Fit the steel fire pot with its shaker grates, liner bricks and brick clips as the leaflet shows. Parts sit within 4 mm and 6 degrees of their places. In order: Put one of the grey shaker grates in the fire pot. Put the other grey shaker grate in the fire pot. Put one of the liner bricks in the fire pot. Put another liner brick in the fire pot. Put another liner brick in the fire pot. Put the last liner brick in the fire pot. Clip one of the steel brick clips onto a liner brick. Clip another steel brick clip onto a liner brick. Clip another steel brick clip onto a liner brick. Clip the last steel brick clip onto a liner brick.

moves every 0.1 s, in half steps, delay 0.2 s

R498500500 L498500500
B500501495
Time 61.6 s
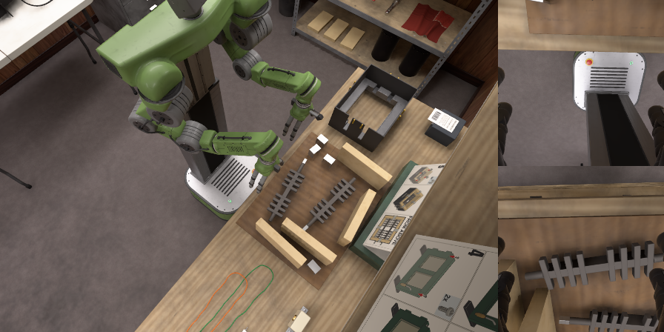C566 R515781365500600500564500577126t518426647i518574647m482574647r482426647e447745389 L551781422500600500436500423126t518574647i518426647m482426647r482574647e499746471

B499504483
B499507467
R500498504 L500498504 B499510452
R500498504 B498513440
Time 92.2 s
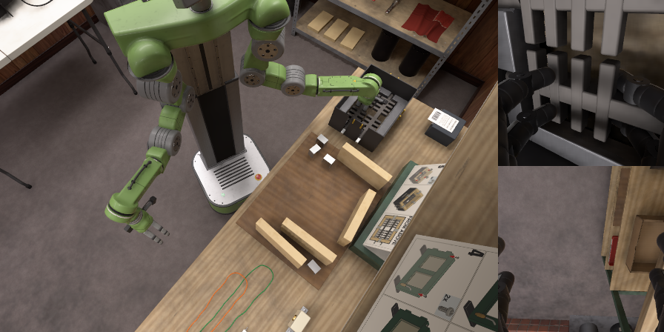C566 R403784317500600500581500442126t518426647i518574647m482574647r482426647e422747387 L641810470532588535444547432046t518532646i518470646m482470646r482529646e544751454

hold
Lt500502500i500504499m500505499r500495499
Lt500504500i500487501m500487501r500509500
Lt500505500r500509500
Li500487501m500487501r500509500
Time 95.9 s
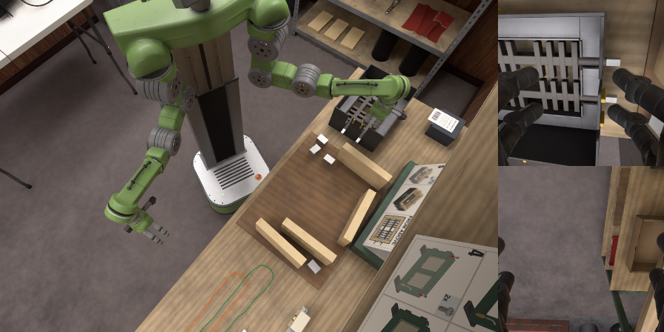C566 R403784316500600500581500442126t518426647i518574647m482574647r482426647e422747387 L628773416510599511433515428063t519534647i518455647m482456647r482534647e554734440

L477516396490502508500
L479528408492502506500
L481538422494502504500
L487542450
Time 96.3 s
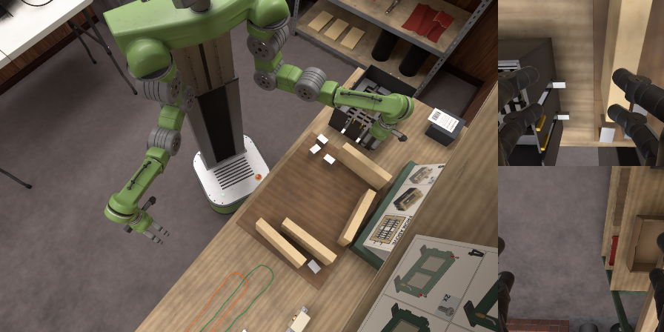C566 R403784316500600500581500442126t518426647i518574647m482574647r482426647e422747387 L622776393503600504430504428063t519534647i518455647m482456647r482534647e557730431

L494536478496500500500
L496522496
hold
hold
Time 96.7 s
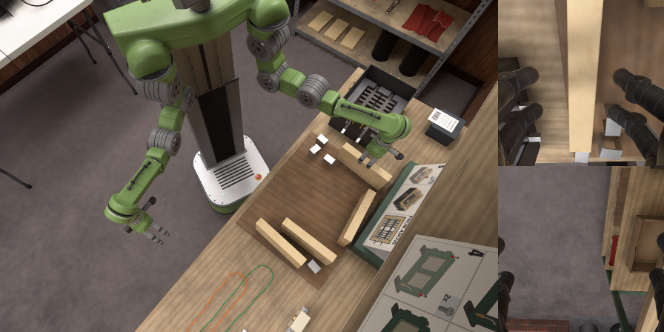C566 R403784316500600500581500442126t518426647i518574647m482574647r482426647e422747387 L620784381500600501430501429063t519534647i518455647m482456647r482534647e558732426

hold
L500508502t500496500i500502500m500503500r500497500
L500516502498500500500i500508500m500508500r500496500
L500524502i500511500m500512500
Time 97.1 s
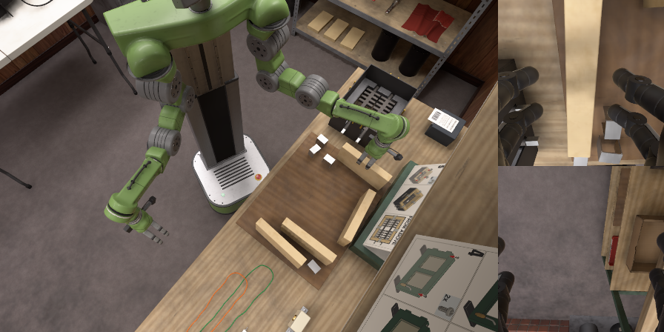C566 R403784317500600500581500442126t518426647i518574647m482574647r482426647e422747387 L619785381500600501430501429063t519534647i518455647m482456647r482534647e558733426

L500528502i500512500m500511500
L498528502t500495498i500504499m500504499r500493498
L498526502t500488497i500512497m500512497r500484496
L498516502t500501500i500503500m500502500r500501500
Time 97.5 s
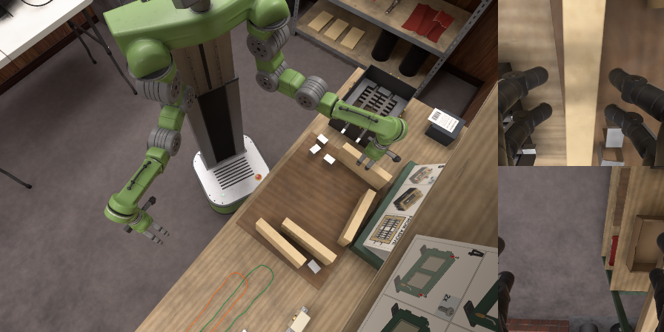C566 R403784316500600500581500442126t518426647i518574647m482574647r482426647e422747387 L620790381500600500430500429049t519531647i518465647m482467647r482531647e558736427

Lt500505501
Lr500509502
Lr500504501
Lt500498500i500503500m500502500r500497500
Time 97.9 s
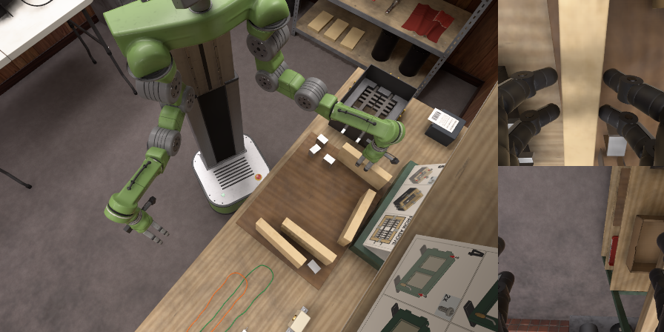C566 R403784316500600500581500442126t518426647i518574647m482574647r482426647e422747387 L620794381500600500430500429041t519528646i518471646m482472646r482527646e557737427

Lt500496500i500505500m500504500r500495500
Lt500496500i500505500m500504500r500494500
Lt500496500i500505500m500504500r500495500
Lt500496500i500505500m500504500r500495500
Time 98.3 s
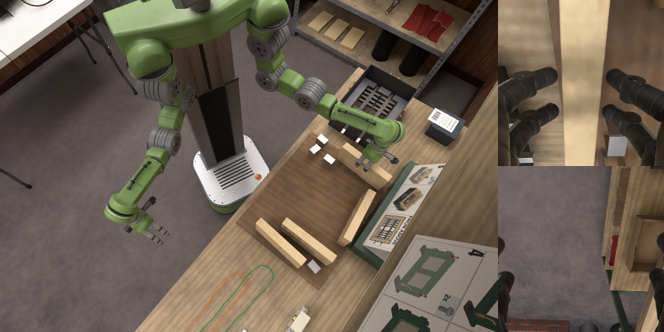C566 R403784316500600500581500442126t518426647i518574647m482574647r482426647e422747387 L620794381500600500430500429039t519528646i518473647m482472646r482528647e557737427

Lt500496500i500505500m500504500r500494500
Lt500496501i500501500m500504501r500499500
Lt499500500i500502499m500500501r500498499
Lt500487495i500521492m500519493r500479492
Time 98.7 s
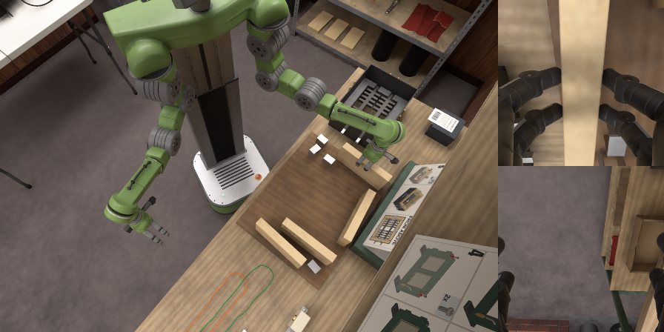C566 R403784316500600500581500442126t518426647i518574647m482574647r482426647e422747387 L620794381500600500430500429030t519523647i518477647m482477646r482523647e557737427

Lt500474488i500538480m500536481r500462480
L500496502t500466481i500548469m500546470r500452469
L500476504t500467482i500547470
L502452508
L512418516r500454470
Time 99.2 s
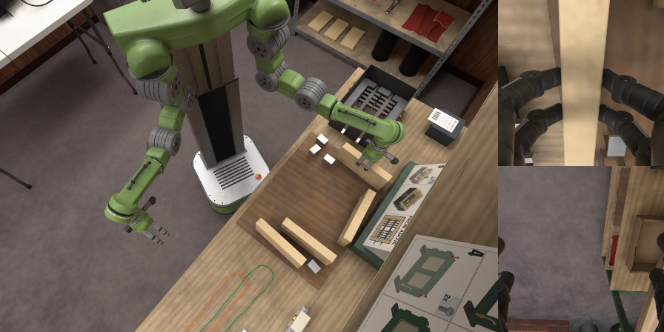C566 R403784316500600500581500442126t518426647i518574647m482574647r482426647e422747387 L620794381500600500430500429025t518521646i518479646m482479646r482521646e557737427

L520392528e518454504
L525370538
L525370542
L527376544e524438508
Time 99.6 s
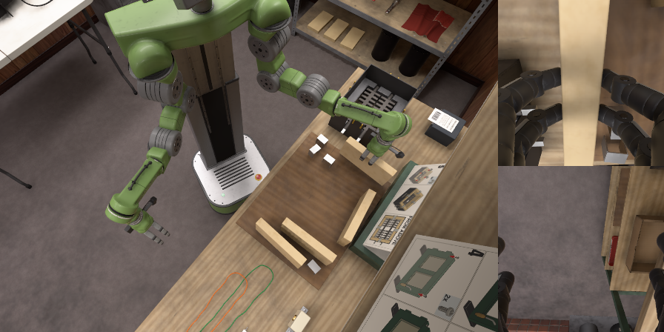C566 R403784316500600500581500442126t518426647i518574647m482574647r482426647e422747387 L622783385500600500430500429025t518520646i518479646m482479646r482520646e558732428

L527388546500498498500
L531404548
L533426554
L539454571500498500500e528474524
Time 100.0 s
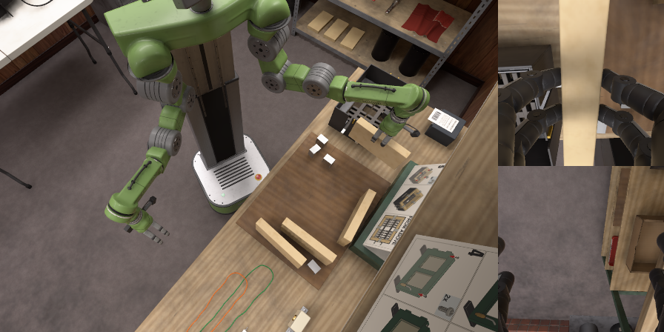C566 R403784316500600500581500442126t518426647i518574647m482574647r482426647e422747387 L628761394500600500430500429025t518520646i518479646m482479646r482520646e563720431

L545474587e532490532
L547484599500496498500e532494536
L545482601500496498500e533492538
L541482601
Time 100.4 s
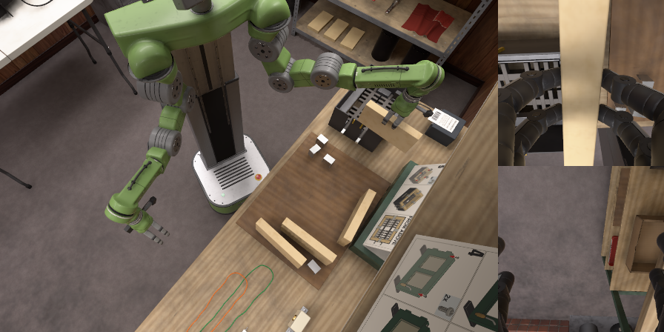C566 R403784316500600500581500442126t518426647i518574647m482574647r482426647e422747387 L637753408500600500431499428025t518520646i518479646m482479646r482520646e569714436

L537482601500496498500
L535482602
L533484604502496498500
L531484604
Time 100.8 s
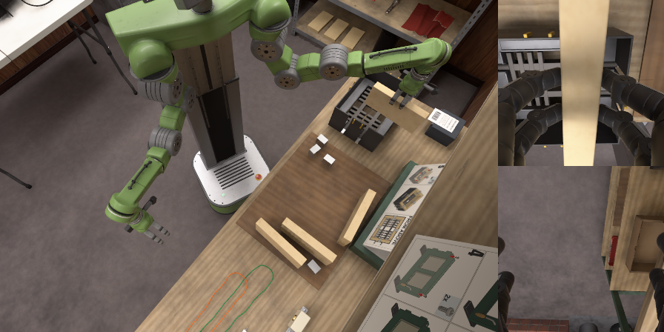C566 R403783317500600500581500442126t518426647i518574647m482574647r482426647e422747387 L648752430499600499433499426025t518520646i518479646m482479646r482520646e575714445

L527484606500498498500
L525482608500498498500
L521484606502496498500
L517490600
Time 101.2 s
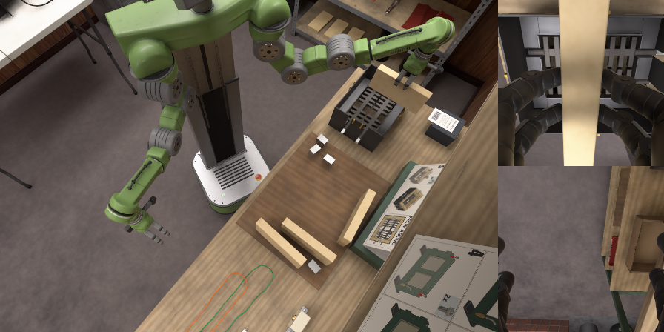C566 R403784317500600500581500442126t518426647i518574647m482574647r482426647e422747387 L656752452499600499434499424025t518520646i518479646m482479646r482520646e582713455

L513498590
L507506564
L500510534
L498502512
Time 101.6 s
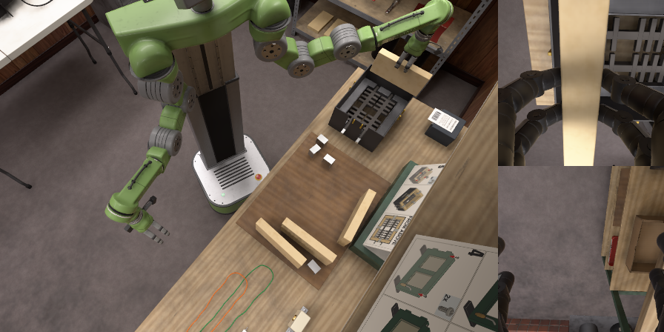C566 R403783317500600500581500442126t518426647i518574647m482574647r482426647e422747386 L661753474499600499436499423025t518520646i518479646m482479646r482520646e587712465

hold
hold
L492484498500500498500
hold
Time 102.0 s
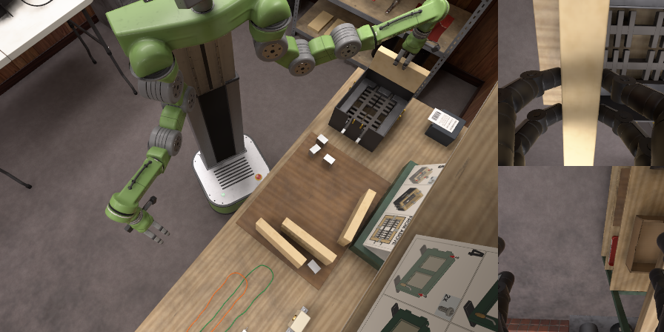C566 R403784317500600500581500442126t518426647i518574647m482574647r482426647e422747386 L662757479500600500436500423025t518520646i518479646m482479646r482520646e588714467

L494486502
hold
hold
L494484498
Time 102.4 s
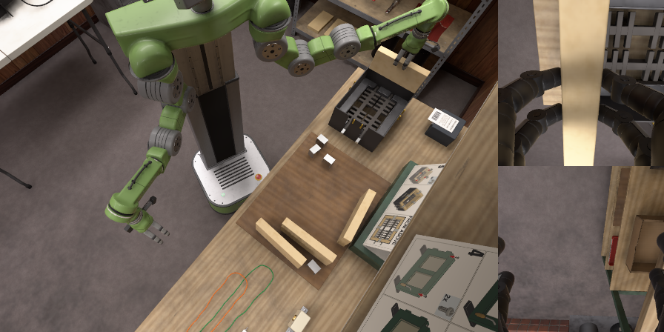C566 R403783317500600500581500442126t518426647i518574647m482574647r482426647e422747386 L662757478500600500436500423025t518520646i518479646m482479646r482520646e587715467

L490482498
hold
hold
hold
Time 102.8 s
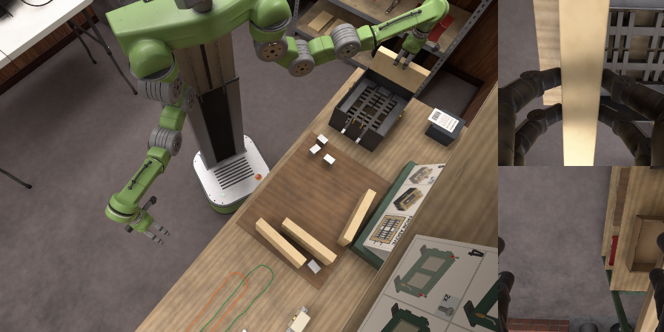C566 R403784317500600500581500442126t518426647i518574647m482574647r482426647e422747386 L662756478500600500436500423025t518520646i518479646m482479646r482520646e587715467

hold
L494496500
L494506500
L494518500
L494524502
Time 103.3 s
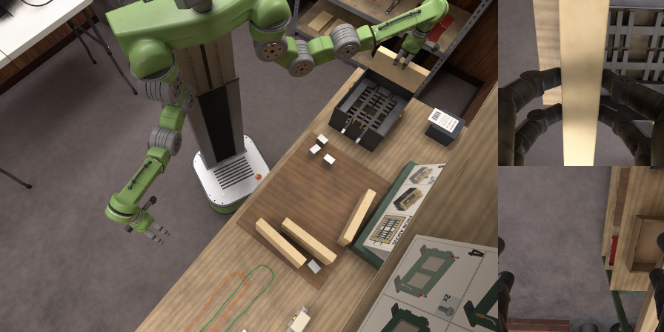C566 R403783317500600500581500442126t518426647i518574647m482574647r482426647e422747386 L661757478500600500436500423025t518520646i518479646m482479646r482520646e587715467

L494540502
L498550504
L498552504
L498544506
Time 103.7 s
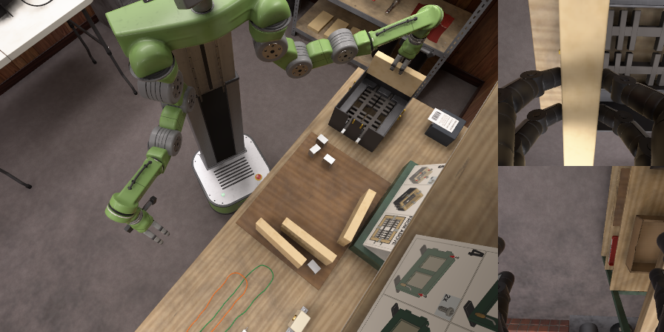C566 R403784317500600500581500442126t518426647i518574647m482574647r482426647e422747386 L661766479500600500436500423025t518520646i518479646m482479646r482520646e586721467

L496528504
L494518502
L494508500
L496504500
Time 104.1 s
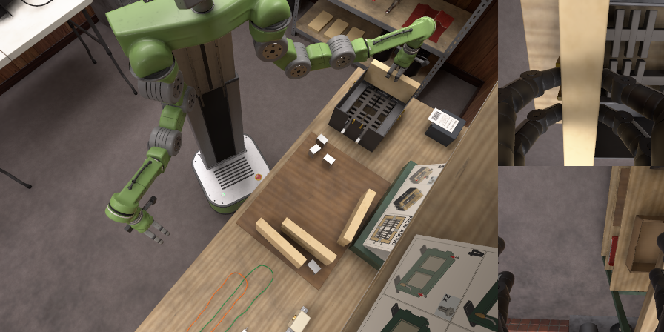C566 R403783317500600500581500442126t518426647i518574647m482574647r482426647e422747386 L662778479500600500436499423025t518520646i518479646m482479646r482520646e586728467

L496496500
hold
hold
Lt500487494i500529486m500527487r500471486
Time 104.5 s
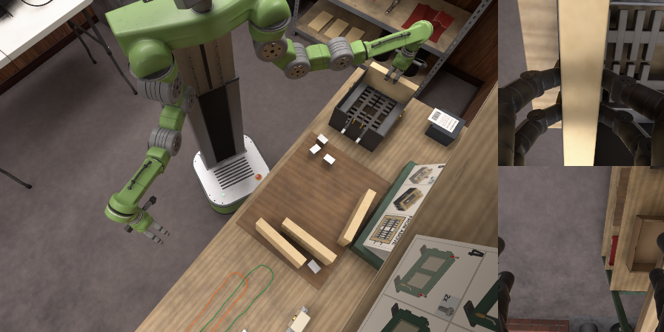C566 R403784317500600500581500442126t518426647i518574647m482574647r482426647e422747386 L662782479500600500436500423025t518520646i518479646m482479646r482520646e586730467

Lt500517500i500488500m500488500r500512500
Lt500521499
Lt500522499r500511499
L494510500t500503500i500491500m500491500r500509500
Lt500492501i500498500m500498500r500502500
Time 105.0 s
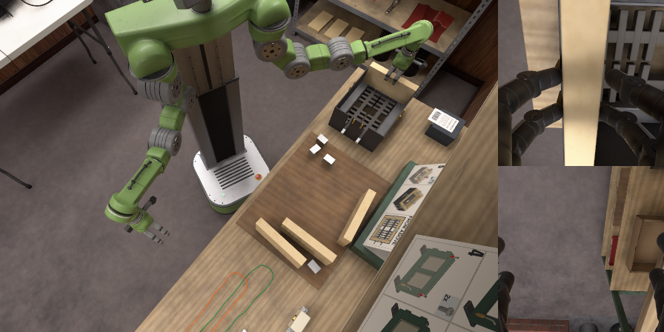C566 R403784317500600500581500442126t518426647i518574647m482574647r482426647e422747386 L662781479501600500436500423044t518533645i518474646m482473646r482527646e586730467

Lt500490502i500501501m500501501r500499501
Lt500494501
Lr500498501
hold
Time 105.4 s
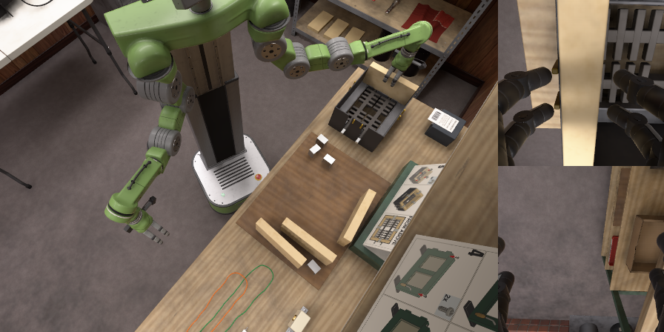C566 R403784316500600500581500442126t518426647i518574647m482574647r482426647e422747387 L662782479500600500436500423050t518534646i518467646m482467646r482533646e586730467

hold
hold
hold
hold
L500498502
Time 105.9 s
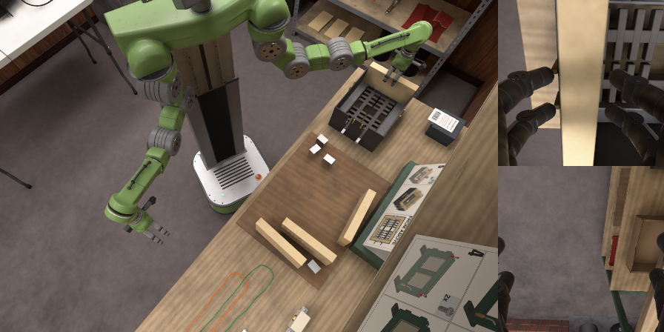C566 R403784316500600500581500442126t518426647i518574647m482574647r482426647e422747387 L662782479500600500436500423047t518531646i518469647m482469647r482531647e586730467

L500500502
hold
hold
hold
L498476500
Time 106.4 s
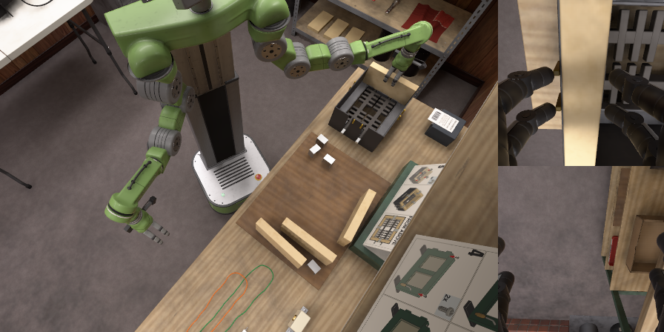C566 R403784317500600500581500442126t518426647i518574647m482574647r482426647e422747387 L662782479500600500436500423047t518531646i518469647m482469647r482531647e586730467

Re500498500 L496454498e504486500
L492440486500502500500
L486440470500508500500
L473454440500518500500
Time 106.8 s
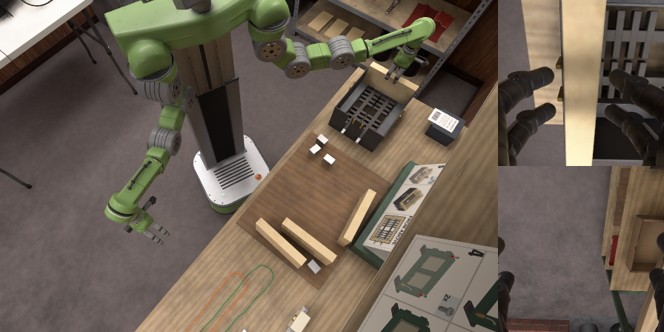C566 R403784317500600500581500442126t518426647i518574647m482574647r482426647e422747387 L662776479501600500436500423047t518531646i518469647m482469647r482531647e587729467

L463472417500528500500
L457486403500536502500
L455492397500540502500e463494453
L453496397498546502500
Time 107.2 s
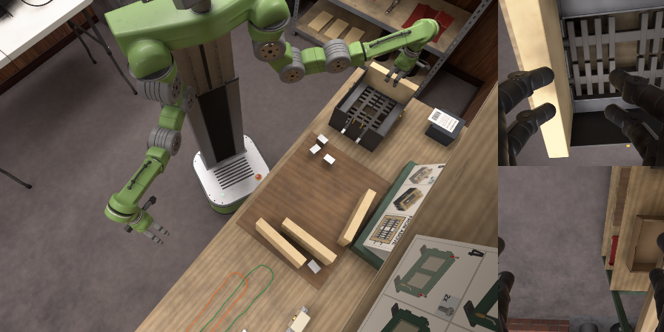C566 R403784317500600500581500442126t518426647i518574647m482574647r482426647e422747387 L656768465502600500424501435046t518531646i518469647m482469647r482531647e582727461

L453496401498552502500
L451498403500558502500
L453494403500562502500
L455496407500566502500
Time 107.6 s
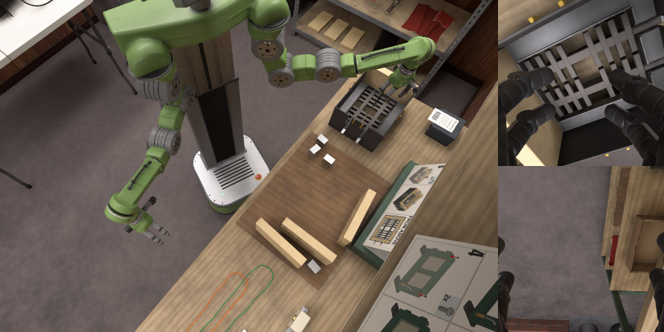C566 R403784316500600500581500442126t518426647i518574647m482574647r482426647e422746387 L646767443501600500406501465046t518531646i518469647m482469647r482531647e573728452

L455496413500566502500
L457496419498566502500
L459496425498568502500
L459498429500568502500
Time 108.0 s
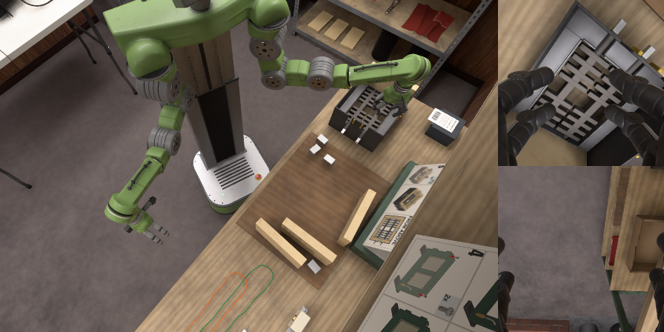C566 R403784316500600500581500442126t518426647i518574647m482574647r482426647e422746387 L637766423501600500401501513046t518531646i518469647m482469647r482531647e567729444

L459496429500566502500
L459496431500564502500
L459496431500564502500
L459496433500566500500
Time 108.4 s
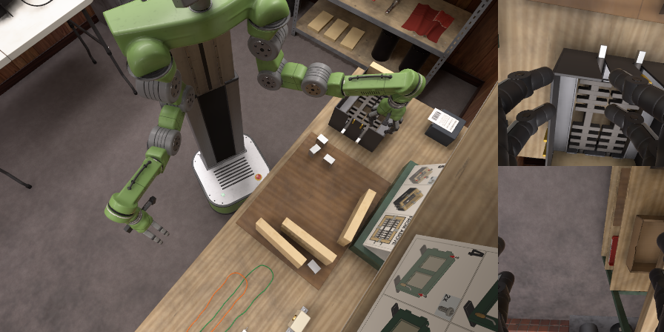C566 R403784316500600500581500442126t518426647i518574647m482574647r482426647e422746387 L628766407500600500419500559046t518531646i518469647m482469647r482531647e562730437

L457496433498566500500
L455498431498566502500
L453496427500566502500
L451494423500564500500
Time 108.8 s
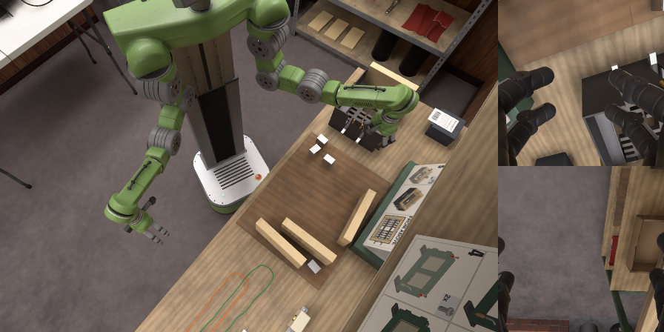C566 R403784316500600500581500442126t518426647i518574647m482574647r482426647e422746387 L619765392500600500457500590046t518531646i518469647m482469647r482531647e559731431

L447494419498564500500
L443496415498564500500
L441496413500560500500
L437494411500554500500
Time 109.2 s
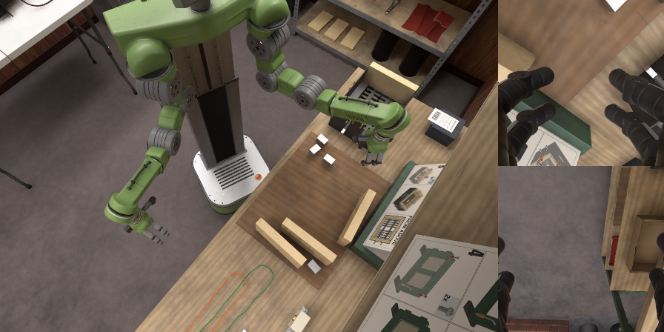C566 R403784316500600500581500442126t518426647i518574647m482574647r482426647e422746387 L608765375500600500505500600046t518531646i518469647m482469647r482531647e555730424

L435494411498548500500
L435496413498542500500
L435498415498538500500
L437504419498534502500
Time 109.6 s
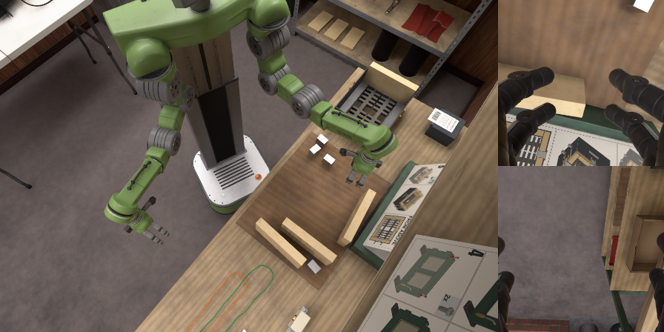C566 R403784316500600500581500442126t518426647i518574647m482574647r482426647e422746387 L595764355500600501543499590046t518531646i518469647m482469647r482531647e552729413

L445514429498526502500
L463524455498516500500
L482528480498508498500
L494518496
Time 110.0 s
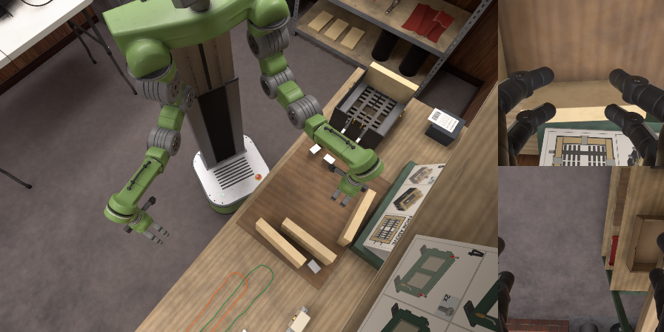C566 R403784316500600500581500442126t518426647i518574647m482574647r482426647e422746387 L582766338500600501563499578046t518531646i518469647m482469647r482531647e548729402

L500506504
Le496454510
Le498452510
Le496452508
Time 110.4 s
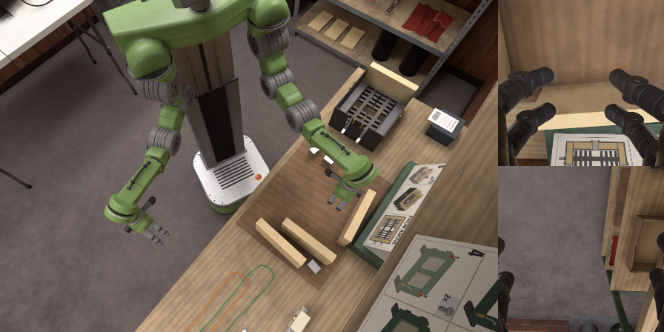C566 R403784316500600500581500442126t518426647i518574647m482574647r482426647e422746387 L581770336500600500564500577046t518531646i518469647m482469647r482531647e547732401

Le496452508
hold
L502500504
hold
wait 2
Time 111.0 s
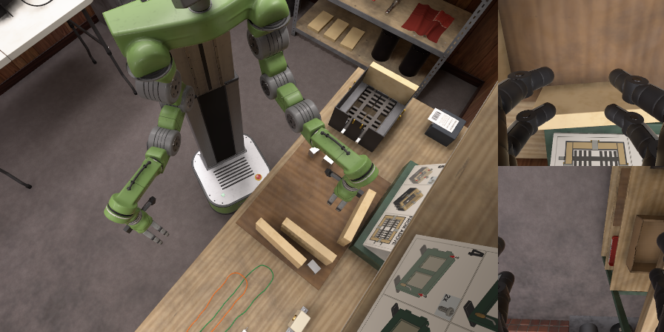C566 R403784316500600500581500442126t518426647i518574647m482574647r482426647e422746387 L581770336500600500564500577046t518531646i518469647m482469647r482531647e547733401

B501497500
B506487500
B512474500
B517462501
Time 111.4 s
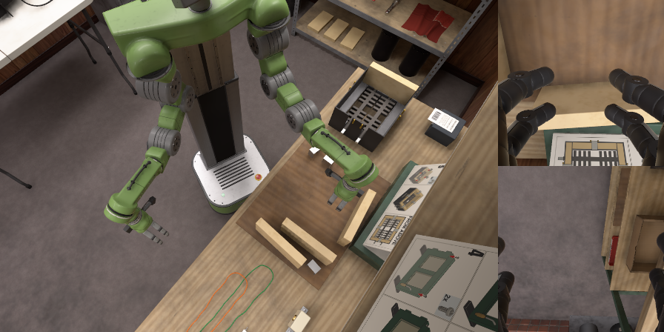C566 R403784316500600500581500442126t518426647i518574647m482574647r482426647e422746387 L581770336500600500564500577046t518531646i518469647m482469647r482531647e546733401

L488498490 B521453501
B523448501
L496498500500500500500 B523448500
B521453500
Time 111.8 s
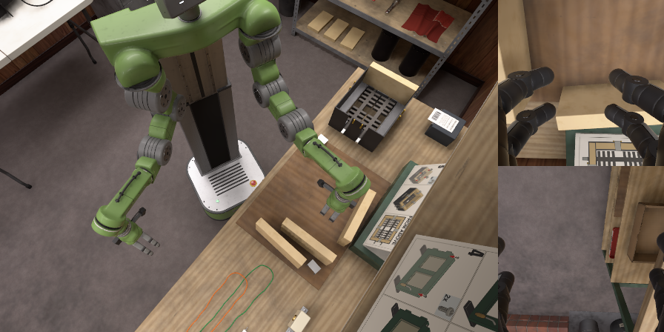C566 R393784304500600500581500442126t518426647i518574647m482574647r482426647e412746373 L571770324500600500564500577046t518531646i518469647m482469647r482531647e536732388

B517462501
B512473501
B506486500
hold
